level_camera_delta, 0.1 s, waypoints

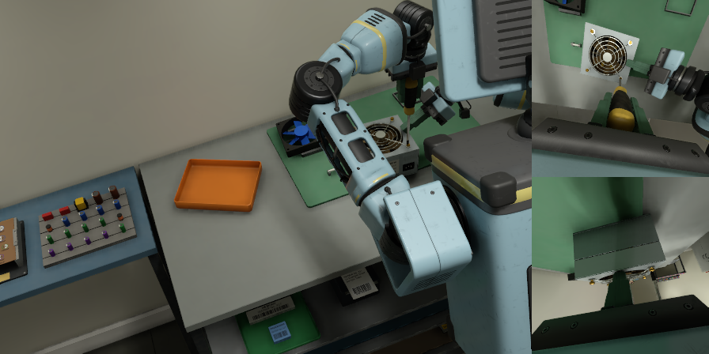R 234 1122 1232, -78 60 -19, 24 0 -97, 0. L 227 966 1177, 0 100 0, 96 0 27, 31. Base. Camera 1235, -9 71 69, 99 13 0

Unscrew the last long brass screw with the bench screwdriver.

R500507500500500498501 L503500502500584500469 B500500500
